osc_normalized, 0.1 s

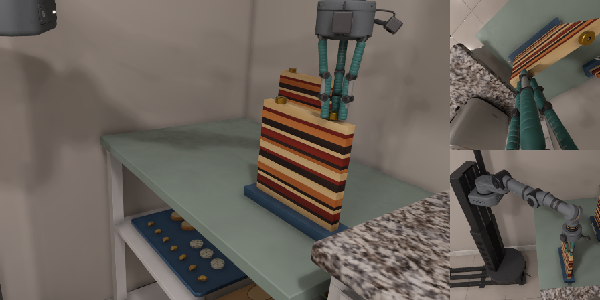R 702 -246 265, 3 -2 -100, -46 89 -3, 23. Base. Camera 312 -924 442, 24 91 -34, 97 -23 5

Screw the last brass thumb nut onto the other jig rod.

[0.000, 0.000, -0.003, 0.010, -0.006, -0.266, 0.74, 0.000, 0.000, 0.000]
